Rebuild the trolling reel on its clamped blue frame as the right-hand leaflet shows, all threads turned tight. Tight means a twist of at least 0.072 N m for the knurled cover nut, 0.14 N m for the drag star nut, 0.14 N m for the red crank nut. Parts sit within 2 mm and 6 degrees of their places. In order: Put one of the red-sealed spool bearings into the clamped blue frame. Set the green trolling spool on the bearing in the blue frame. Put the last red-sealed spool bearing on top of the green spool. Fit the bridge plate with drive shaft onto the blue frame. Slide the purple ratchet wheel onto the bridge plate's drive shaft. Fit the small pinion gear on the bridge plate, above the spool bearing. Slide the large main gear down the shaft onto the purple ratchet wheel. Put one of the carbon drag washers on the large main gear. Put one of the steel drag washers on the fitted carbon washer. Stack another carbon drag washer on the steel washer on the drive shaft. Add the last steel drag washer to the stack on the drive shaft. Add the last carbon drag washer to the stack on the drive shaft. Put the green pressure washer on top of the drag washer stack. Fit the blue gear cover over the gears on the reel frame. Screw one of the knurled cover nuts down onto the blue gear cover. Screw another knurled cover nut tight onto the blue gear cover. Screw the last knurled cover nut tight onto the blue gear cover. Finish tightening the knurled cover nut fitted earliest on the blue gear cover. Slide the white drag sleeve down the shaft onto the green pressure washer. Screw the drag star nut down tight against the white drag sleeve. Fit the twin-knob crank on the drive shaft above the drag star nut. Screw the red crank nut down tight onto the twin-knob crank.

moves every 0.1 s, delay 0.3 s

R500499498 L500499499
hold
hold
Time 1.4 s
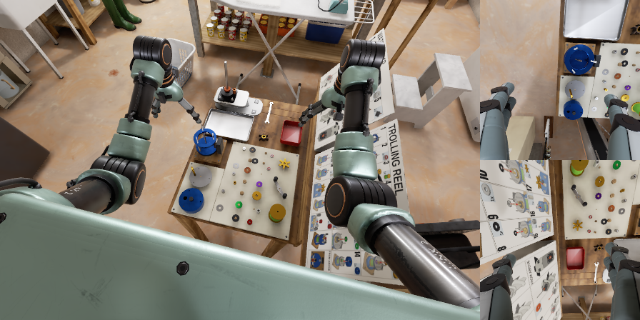C561 R566641361500600500403500523126t500425646i512574647m488574647e555604285 L446648376500600500597500477126t500575645i512426647m488426647e432614301 E513561

R501499499
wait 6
B500501503
B500504512
B500509524
B500514536
L496500499 B500519546
B500523558
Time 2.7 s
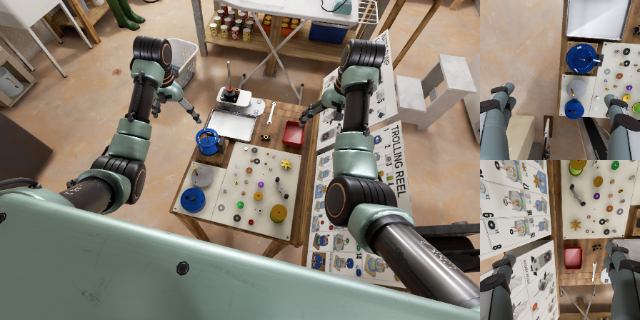C561 R565641361500600500403500523126t500425646i512574647m488574647e553604285 L445648376500600500597500477126t500575645i512426647m488426647e431614302 E513561

B499525565
B499527571
B499529576
B499530580
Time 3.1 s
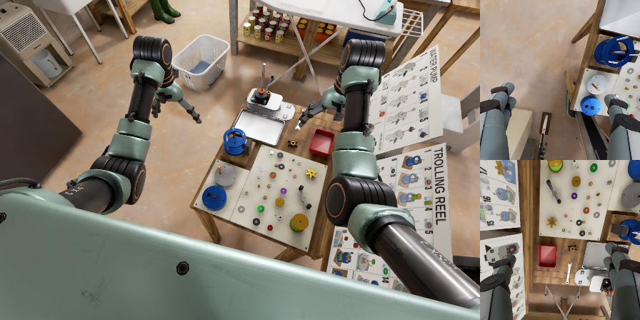C561 R566641361500600500403500523126t500425646i512574647m488574647e558604282 L446648376500600500597500477126t500575645i512426647m488426647e436614302 E513561

B498531580
B499530579
B499529577
B499528574
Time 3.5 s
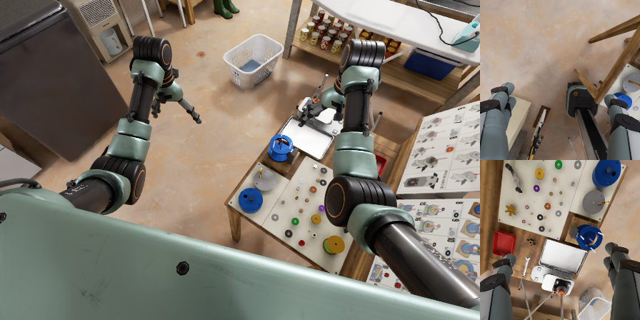C561 R566641361500600500403500523126t500425646i512574647m488574647e554604284 L446648376500600500597500477126t500575645i512426647m488426647e432614301 E513561

B499526567
B499522557
B500518549
B500514537
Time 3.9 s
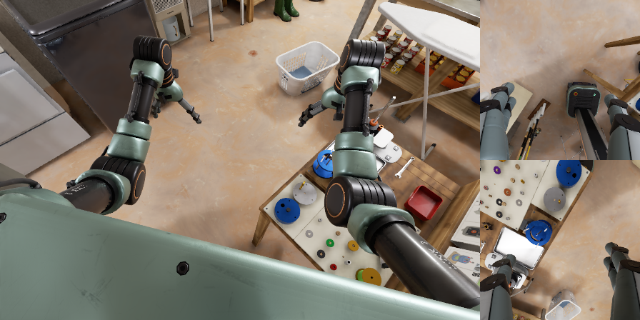C561 R566641361500600500403500523126t500425646i512574647m488574647e555604284 L446648376500600500597500477126t500575645i512426647m488426647e433614301 E513561

B500510526
B500505514
hold
hold
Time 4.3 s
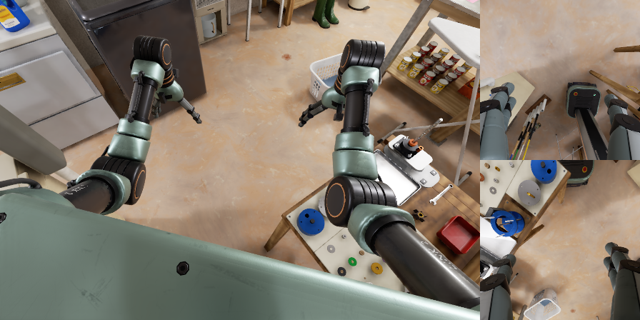C561 R566640361500600500403500523126t500425646i512574647m488574647e556604285 L447648376500600500597500477126t500575645i512426647m488426647e434614301 E513561

hold
hold
hold
hold
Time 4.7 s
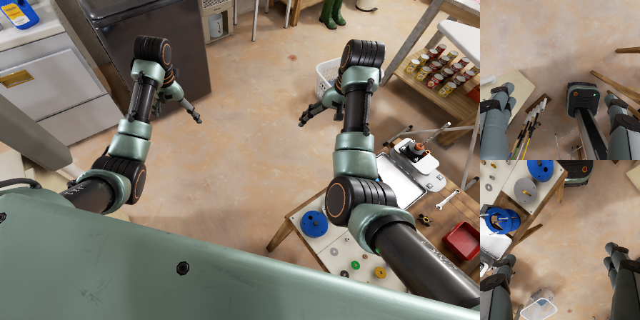C561 R566641361500600500403500523126t500425646i512574647m488574647e554604285 L446648376500600500597500477126t500575645i512426647m488426647e432614301 E513561

R500500498 L500500499
R501502498 L501502498
R502503499e501502502 L502502498e501503502
hold
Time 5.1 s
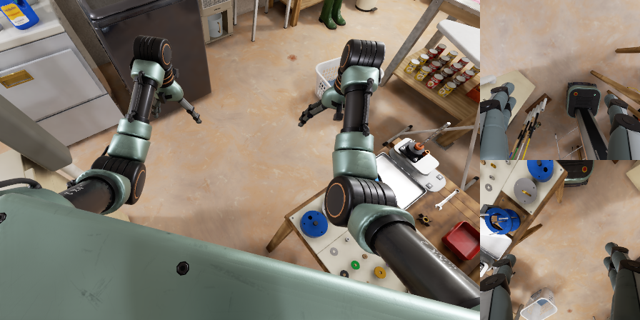C561 R566641361500600500403500523126t500425646i512574647m488574647e555604285 L446648376500600500597500477126t500575645i512426647m488426647e433614301 E513561

hold
hold
hold
hold
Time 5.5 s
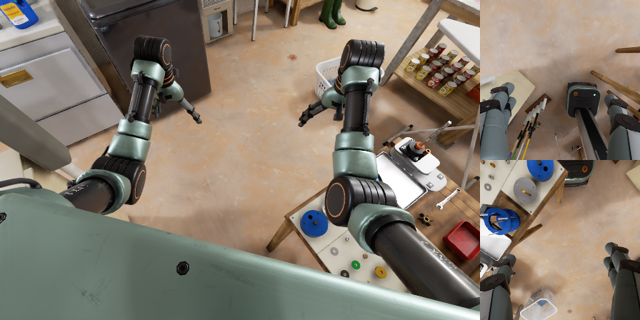C561 R566640361500600500403500523126t500425646i512574647m488574647e555604285 L446648376500600500597500477126t500575645i512426647m488426647e432614301 E513561

R500499498 E490499
L500499499 E466498
E433496
E400494
E373493
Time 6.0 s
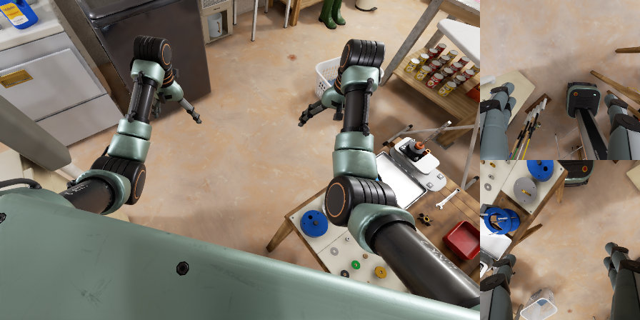C560 R561641363500600500402500520126t500425646i512574647m488574647e553604287 L441648374500600500598500481126t500575645i512426647m488426647e430614299 E511561

E358492
E354491
E363492
E385493
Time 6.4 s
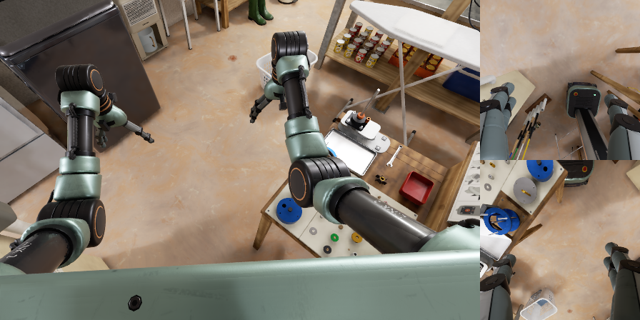C559 R507641377500600500402500480126t500425646i512574647m488574647e529605303 L392648341500600500598500520126t500575645i512426647m488426647e411614267 E489559

E417495
hold
hold
hold
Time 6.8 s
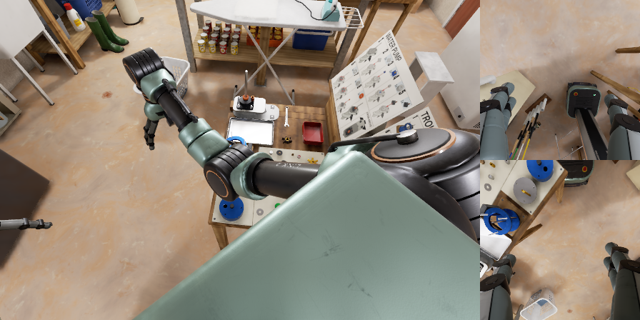C557 R426641356500600500430500429126t500425646i512574647m488574647e485605308 L351649261500600500570500572126t500575645i512426647m488426647e409615211 E454557

hold
hold
hold
hold
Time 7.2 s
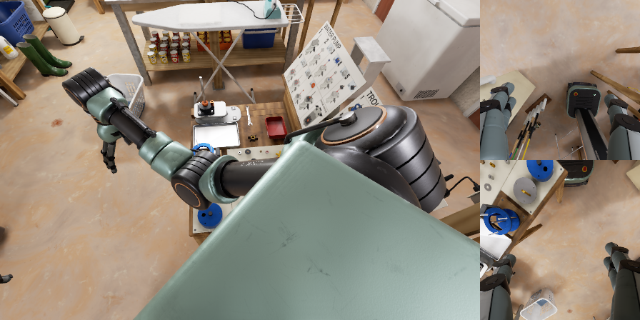C557 R417642351500600500435500424126t500425646i512574647m488574647e480605307 L350649250500600500564500576126t500575645i512426647m488426647e411615205 E450557

R511502502500499500500t500507500i500494500m500494500
R522506506500498500500t500512500i500488500m500488500
R535513510500496500500t500511500i500489500m500489500
R545520512500494500500t500509499i500490499m500490499
R551525514500492500500t500507500i500489500m500489500
R553526515500491500500t500506500i500489500m500489500
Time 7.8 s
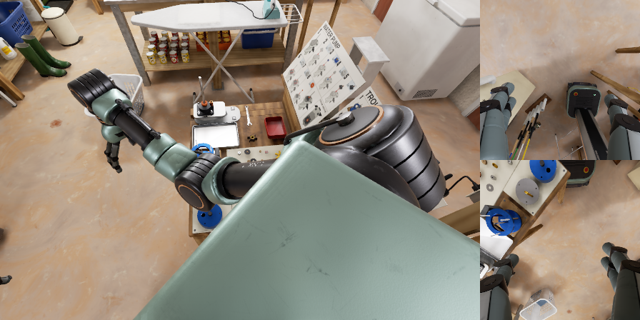C557 R423643352500600500437500422113t500434646i512565647m488565647e486610307 L350649251500600500564500576126t500575645i512426647m488426647e411615205 E450557

R554527516500490500500t500506500i500488500m500488500
R553527515500489500500t500506499i500489497m500489497
R552527515500488500500t500507500i500489493m500489493
R552528515500487500500t500508500i500487486m500487486
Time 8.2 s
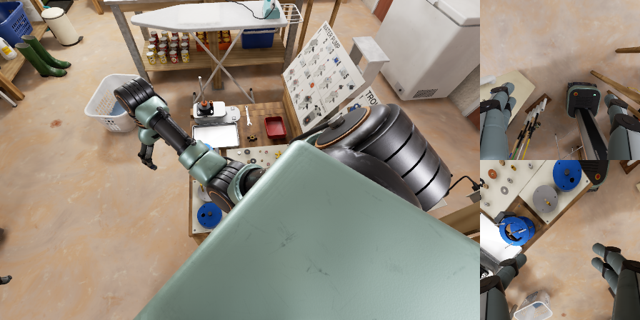C557 R446656359500600500448500414089t500444646i512550647m488550647e504621310 L350649250500600500564500576126t500575645i512426647m488426647e410615205 E450557

R552528514500487500500t500509498i500488487m500488487
R552528514500488500500t500509494i500489491m500489491
R554529515500487500500t500509490i500490496m500490496
R553529515500487500500t500511487i500494499m500494499
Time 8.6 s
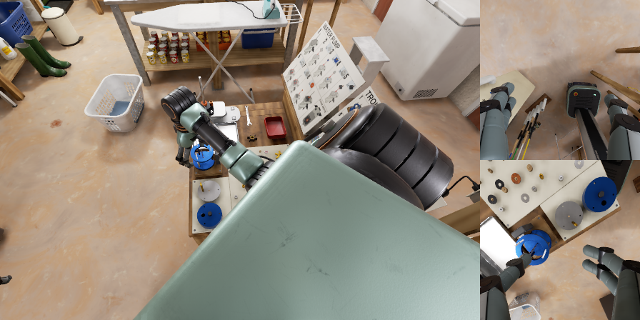C557 R465666365500600500463500407066t500452646i512535637m488535637e527625314 L350649250500600500564500576126t500575645i512426647m488426647e410615205 E450557

R551528514500487500500t500511490i500495500m500495500
R552529514500488500500t500509494i500495500m500495500
R552529514500488500500t500506498
R551529514500488500500t500505499
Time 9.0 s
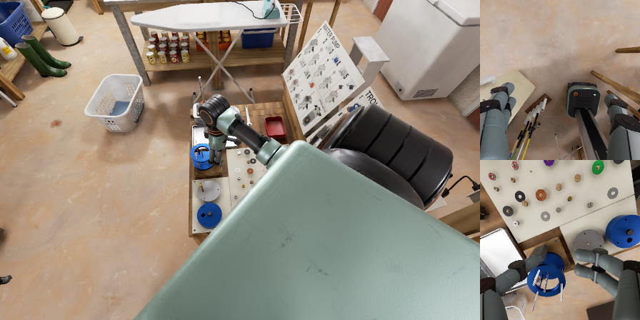C557 R486678371500600500481500402042t500466634i512525631m488525631e548622318 L350649251500600500564500576126t500575645i512426647m488426647e410615205 E450557

R552530514500489500500t500505500
R552530514500490500500
R549529513501492500500t500505499i500498499m500498499
R545527512501493500500t500500499i500499500m500499500
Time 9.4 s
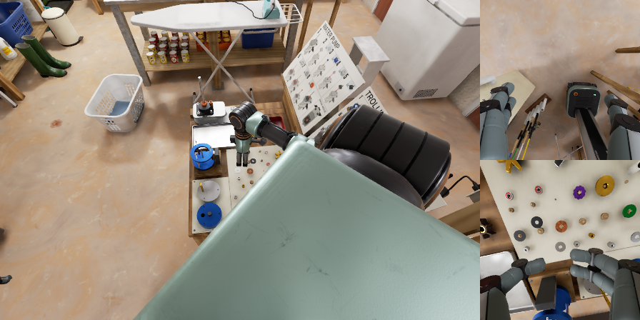C557 R508691377500600500499500400029t500474629i512520631m488520631e563616321 L350649251500600500564500576126t500575645i512426647m488426647e410615205 E450557

R535523509500495500500t500502499i500498499m500498499
R525517506500497500500t500501501i500501501m500501501
R511508502
R504501500501499500500
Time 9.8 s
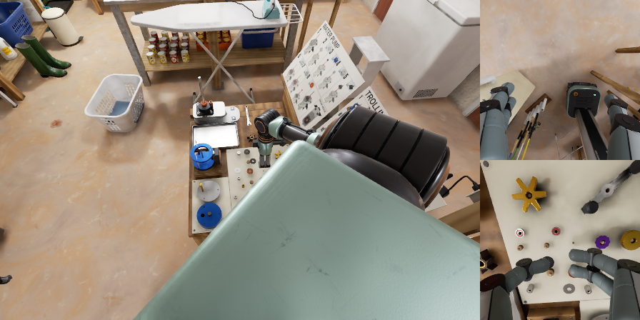C557 R527704383500600500510500401024t500478629i512519630m488519630e568613323 L349649251500600500564500576126t500575645i512426647m488426647e410615205 E450557

hold
hold
hold
hold
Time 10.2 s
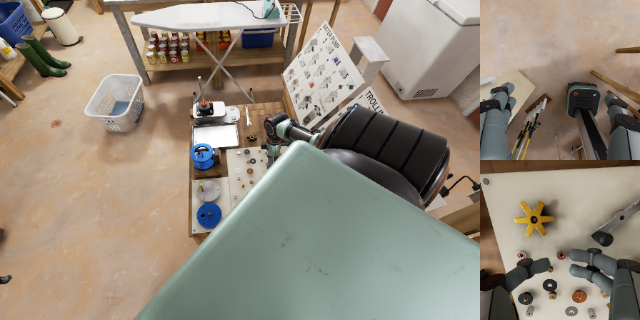C557 R532707384500600500512500401024t500479630i512520631m488520631e568612323 L349649251500600500564500576126t500575645i512426647m488426647e410615205 E450557

R500499498
hold
R500498498
hold
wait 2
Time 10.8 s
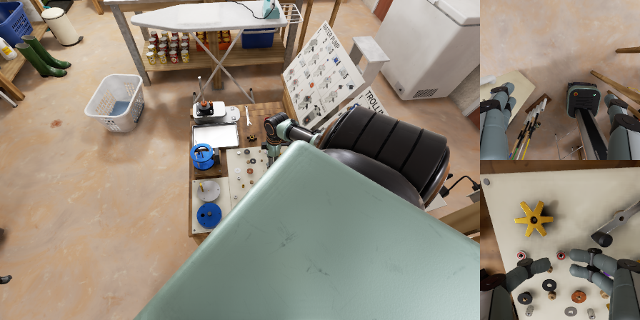C557 R532707384500600500512500401024t500479630i512520631m488520631e568612323 L349649251500600500564500576126t500575645i512426647m488426647e410615205 E450557

R498505499
R497510499
R497512498
R499510499
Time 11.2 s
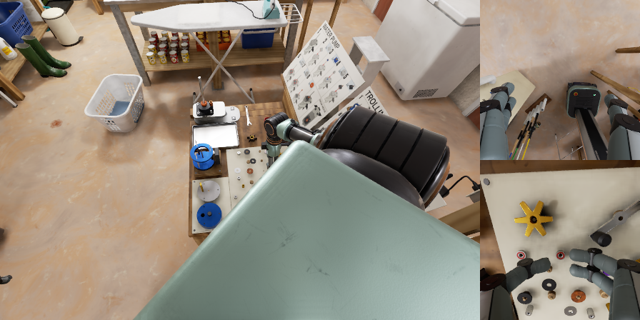C557 R531708384500600500512500401024t500479630i512520631m488520631e567613323 L349649251500600500564500576126t500575645i512426647m488426647e410615205 E450557

R500506499
R501503499
hold
hold
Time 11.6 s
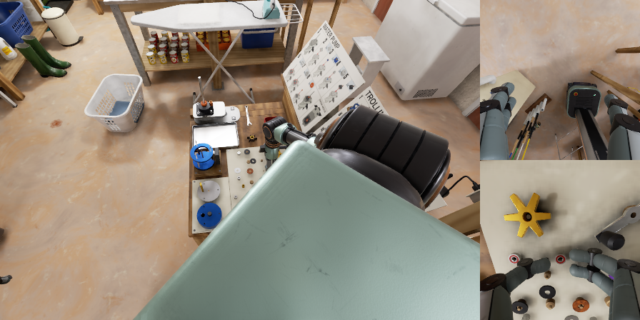C557 R531712384500600500512500401024t500479630i512520631m488520631e563615322 L350649251500600500564500576126t500575645i512426647m488426647e410615205 E450557

hold
Rt500505500i500494500m500494500
hold
Rt500505500
Rt500503500i500494500m500494500
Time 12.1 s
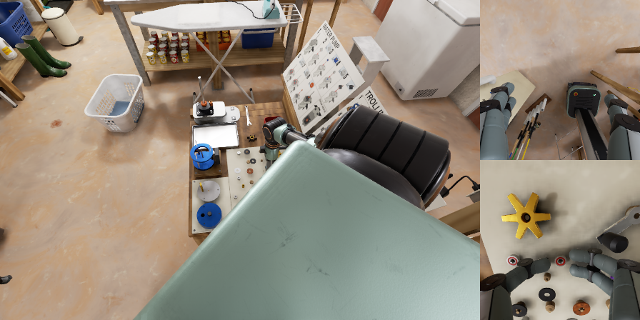C557 R531713384500600500512500401022t500480630i512519631m488519631e563615322 L349649251500600500564500576126t500575645i512426647m488426647e410615205 E450557

Rt500503500i500494500m500494500
Rt500503500i500494500m500494500
Rt500504499i500494499m500494499
Rt500504499i500494499m500494499
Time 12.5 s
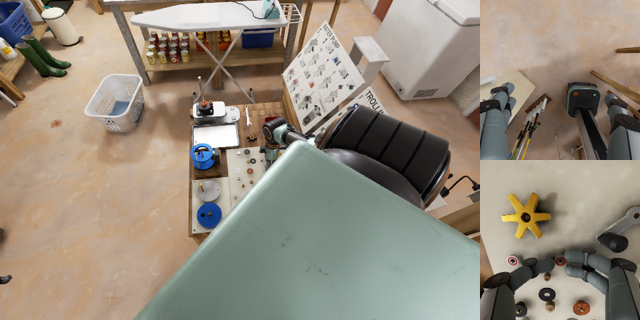C557 R531713384500600500512500401009t500485630i512511631m488511631e563615322 L349649251500600500564500576126t500575645i512426647m488426647e410615205 E450557

Rt500501499i500499499m500499499
Rt500502498i500498498m500498498
hold
hold
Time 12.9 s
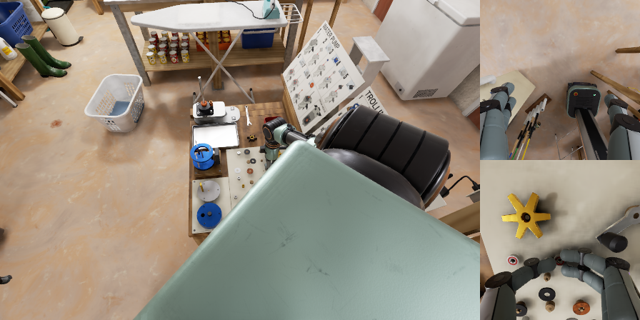C557 R531712384500600500512500401005t500486631i512508632m488508632e563615322 L349649251500600500564500576126t500575645i512426647m488426647e410615205 E450557

R500495499
R500489499
R498478499
R494466499
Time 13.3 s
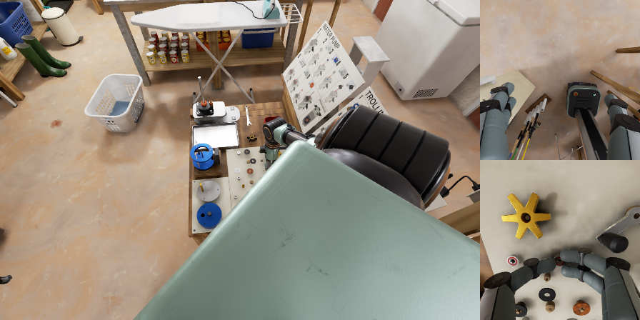C557 R531712384500600500512500401005t500486630i512508631m488508631e564615322 L349649251500600500564500576126t500575645i512426647m488426647e410615205 E450557

R486458499500498500500
R475454499
R464456499499497500500
R455460500499497500500
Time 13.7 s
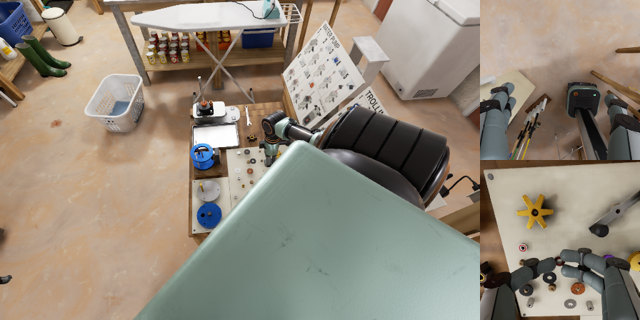C557 R528700384500600500513500401005t500486630i512508631m488508631e570610324 L349649251500600500564500576126t500575645i512426647m488426647e410615205 E450557

R449466500500497500500
R447472500500496500500
R444476499500496500500
R445482499500497500500
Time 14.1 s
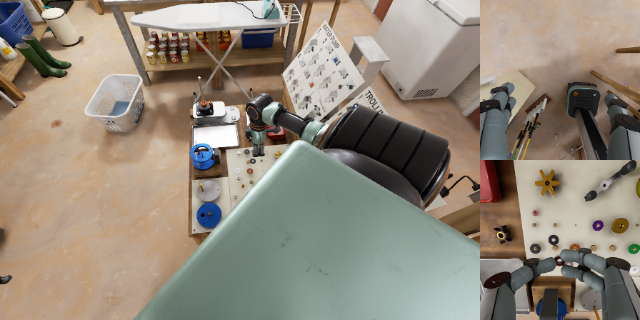C557 R510684384500600500517500401005t500486630i512508631m488508631e564612327 L349649251500600500564500576126t500575645i512426647m488426647e410615205 E450557

R443486499500497500500
R441489499500496500500
R442494499
R447499499501498500500
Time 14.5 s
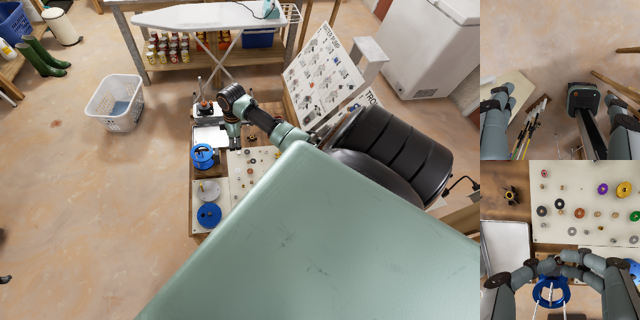C557 R487676384500600500522500403005t500486630i512508631m488508631e542618327 L350649251500600500564500576126t500575645i512426647m488426647e410615205 E450557

R457504499501498500500
R472509499
R486509499
R496505499
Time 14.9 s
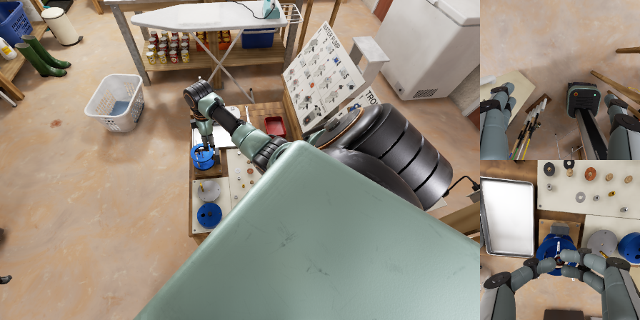C557 R465675384500600500526500403005t500486630i512508631m488508631e519617326 L350649250500600500564500576126t500575645i512426647m488426647e411615205 E450557

hold
hold
hold
hold
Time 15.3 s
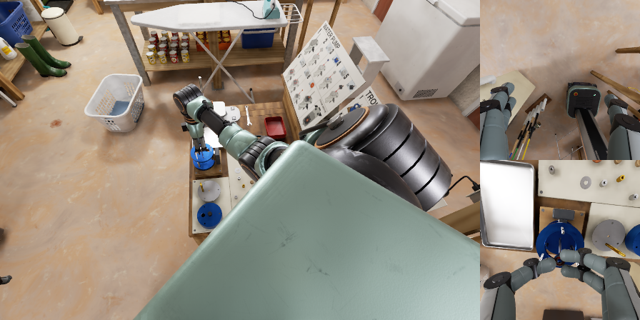C557 R461678384500600500526500403005t500486630i512508631m488508631e514617325 L350649250500600500564500576126t500575645i512426647m488426647e410615204 E450557

hold
R501499500
hold
hold
hold
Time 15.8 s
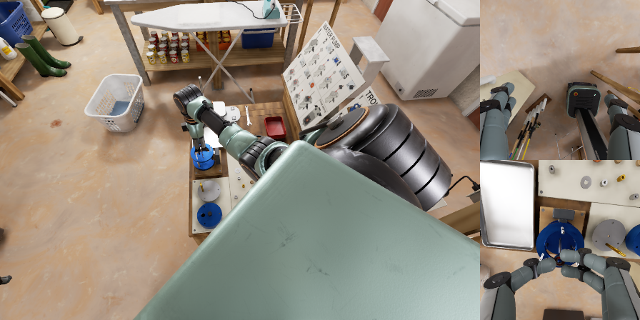C557 R461678385500600500526500403005t500486630i512508631m488508631e515617325 L350649250500600500564500576126t500575645i512426647m488426647e410615205 E450557

R501507499501500501500
R502515498502500502500
R502517498
R501514499
R500514499
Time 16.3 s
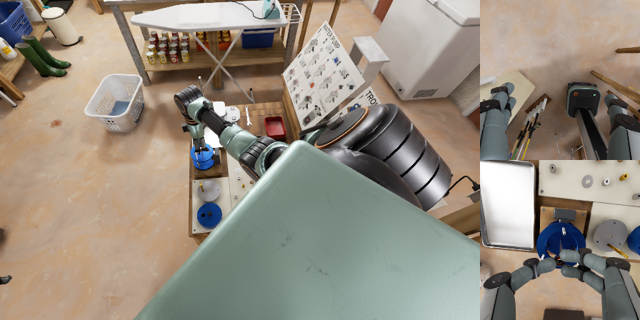C557 R461681385499600501526502403005t500486630i512508631m488508631e515617325 L350649250500600500564500576126t500575645i512426647m488426647e410615205 E450557

R501517499
R501511500
hold
hold
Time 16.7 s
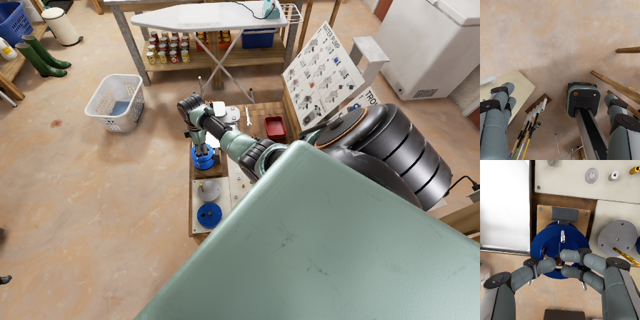C557 R461688384499600502526502403005t500486630i512508631m488508631e514617324 L350649250500600500564500576126t500575645i512426647m488426647e410615205 E450557

Ri500499500m500499500
R501496500t500501500
R501485501t500499500i500501500m500501500
R501473500t500497500i500502500m500502500
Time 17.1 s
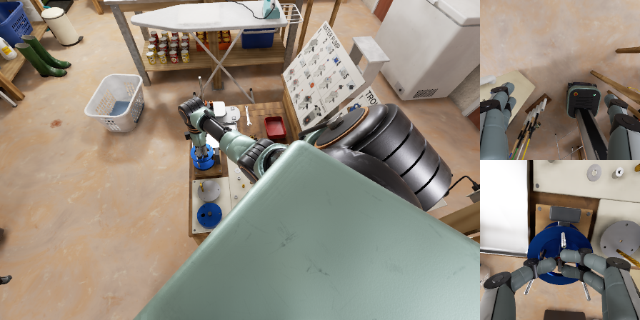C557 R461689385498600502526502403005t500486630i512509631m488509631e514617324 L350649251500600500564500576126t500575645i512426647m488426647e410615205 E450557

R502466500t500496500i500504500m500504500
R503464498t500495500i500505499m500504499
R511471494t500489501i500513499m500513499
R522482489t500483501i500515500m500515500
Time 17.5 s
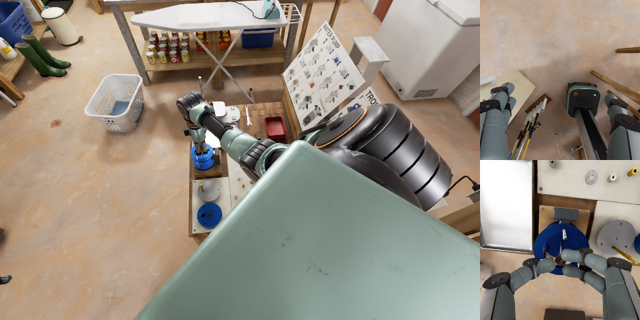C557 R461679385498600502526503403011t500483630i512511631m488512631e516617325 L350649250500600500564500576126t500575645i512426647m488426647e410615205 E450557

R538494481t500483507i500525511m500525511
R550500475t500481514i500523516m500522516
R558506471499499499500t500488513
R558508472m500507506
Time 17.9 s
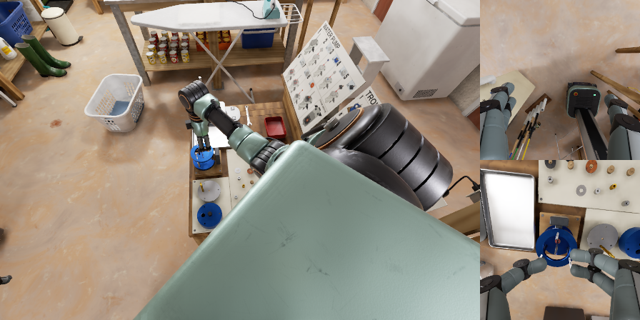C557 R472672379499600502526503404050t500466635i512532638m488532638e527621323 L350649250500600500564500576126t500575645i512426647m488426647e411615204 E450557

R558511472
R557512472m500501500
R557514471
R556514472498500500500t500499500
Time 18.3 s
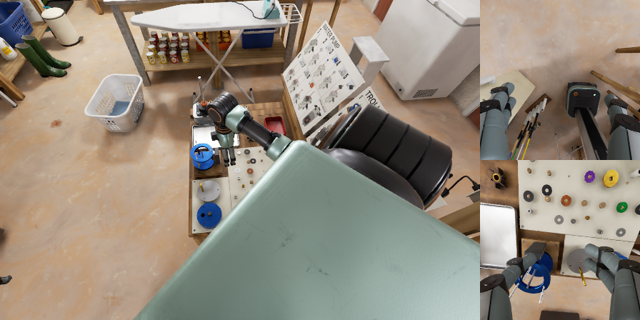C557 R492676369499600502527502404071t500456646i512544646m488544647e555620318 L350649250500600500564500577126t500575645i512426647m488426647e410615205 E450557

R556515472t500499500
R557516472
R555516473499499500500
R556517472
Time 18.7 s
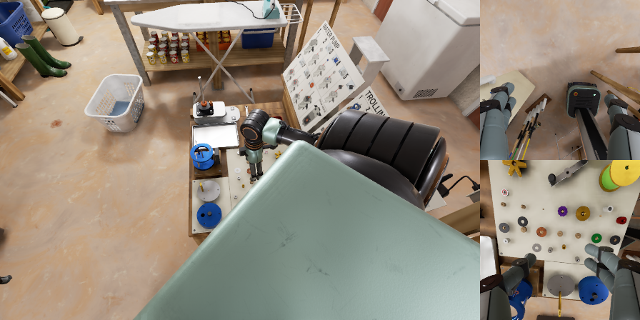C557 R516682357500600501527501404071t500455646i512544646m488544646e584604318 L349649251500600500564500576126t500575645i512426647m488426647e410615205 E450557

R554517472
R550517474
R540515479
R526512486
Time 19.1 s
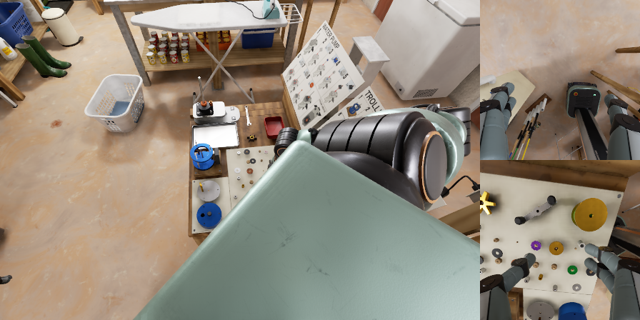C557 R541690345500600500528500404072t500455646i512544646m488544646e597581323 L349649251500600500564500576126t500575645i512426647m488426647e409615205 E450557

R513507493
hold
hold
R500499499
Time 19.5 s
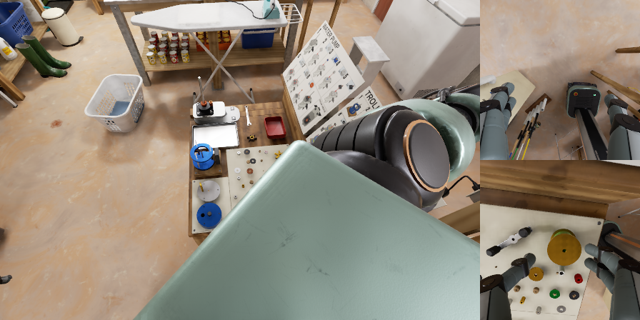C557 R551695340499600500528500404072t500455646i512544646m488544646e599576322 L349649251500600500564500576126t500575645i512426647m488426647e409615205 E450557

hold
R500503498
R499507498500500499500
R500508498
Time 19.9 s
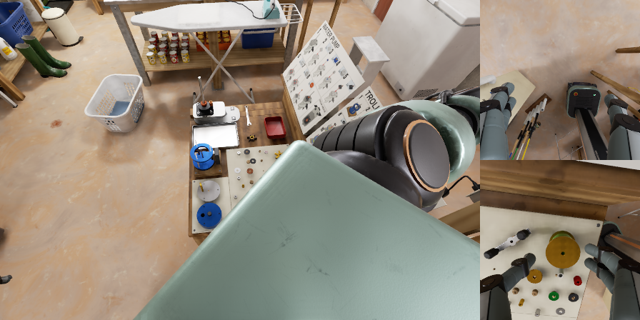C557 R551695340500600500528500404072t500455646i512544646m488544646e600576322 L349649251500600500564500576126t500575645i512426647m488426647e410615205 E450557

R500507498
R500505499
R500503499
hold
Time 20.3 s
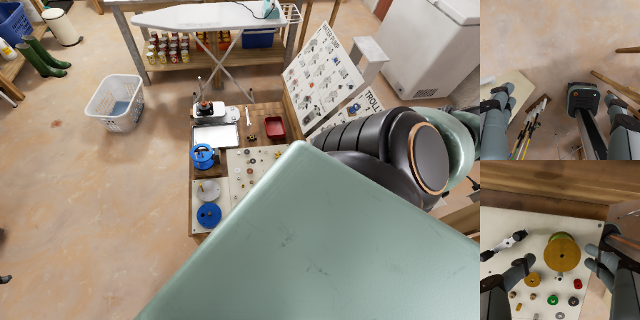C557 R550698340500600500528500404072t500455646i512544646m488544646e600583316 L349649251500600500564500576126t500575645i512426647m488426647e409615205 E450557

hold
hold
Rt500510500i500493500m500493500
hold
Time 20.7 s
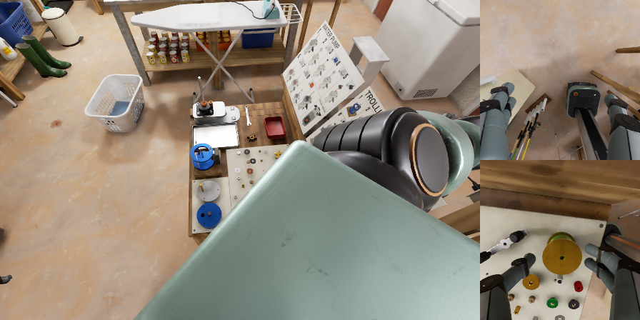C557 R550699340501600500528500404071t500455646i512544646m488544646e600585314 L349649251500600500564500576126t500575645i512426647m488426647e409615205 E450557

Rt500509500i500494500
Rt500508500i500494500m500494500
Rt500507500i500495500m500495500
Rt500507500i500495500m500495500
Rt500508500i500495501m500495501
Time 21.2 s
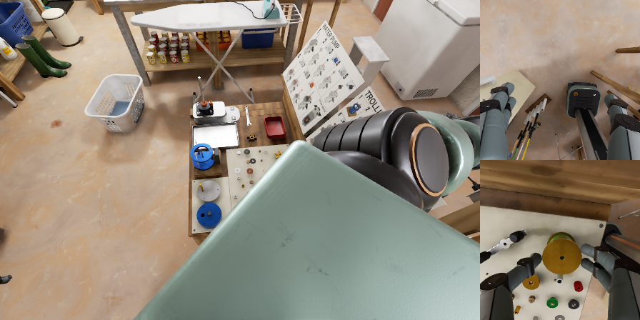C557 R550699340501600500528500404054t500466646i512537647m488537646e600584314 L349649251500600500564500576126t500575645i512426647m488426647e409615205 E450557

hold
Rt500508499
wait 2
R500493500
R498486501
R490482504
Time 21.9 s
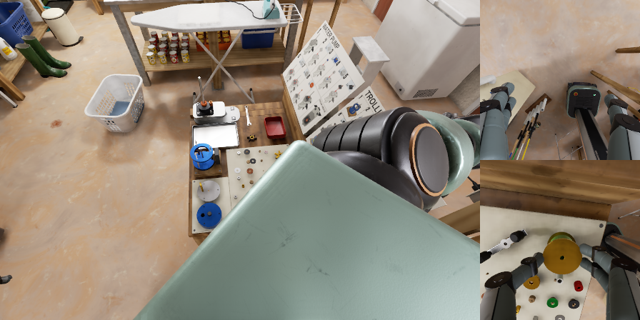C557 R550699340501600500528500404051t500468647i512536648m488537648e600584314 L349649251500600500564500576126t500575645i512426647m488426647e410615205 E450557

R479480509
R466476516
R458474520500501500500
R453472523
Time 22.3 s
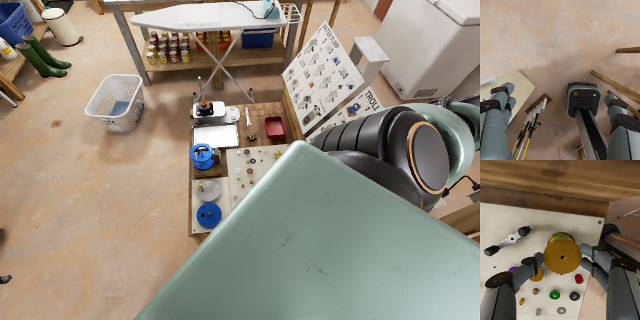C557 R544692343501600500528500404051t500469647i512536648m488537648e598578322 L349649251500600500564500576126t500575645i512426647m488426647e409615205 E450557

R452473523
R451473523
R450473524
R451475524
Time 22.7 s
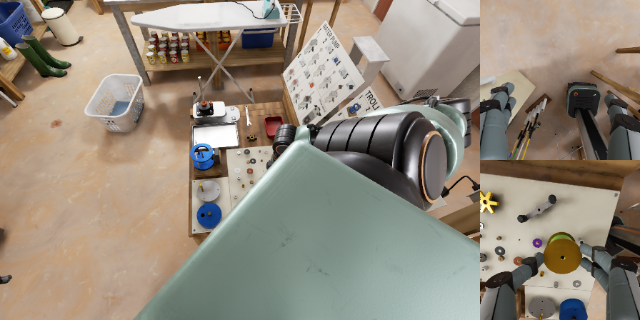C557 R528682352501600500527499404051t500469647i512536648m488537648e593588324 L349649251500600500564500576126t500575645i512426647m488426647e410615205 E450557

R449476525
R449477525
R449477525
R449478525501501500500
